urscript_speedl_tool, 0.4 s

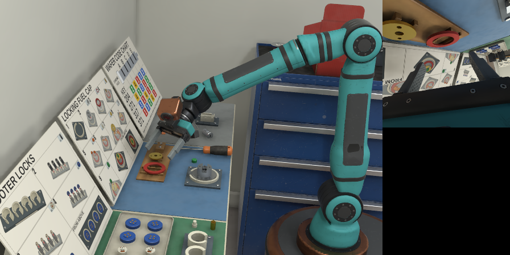R -59 754 1475, -50 59 -64, 78 0 -62, 85. Camera 1627, 2 41 91, 100 -5 0

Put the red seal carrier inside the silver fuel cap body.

speedl(in_tool([0.023, 0.001, 0.059, 0.00, 0.00, 0.00]), a=5)
rq_move(57)
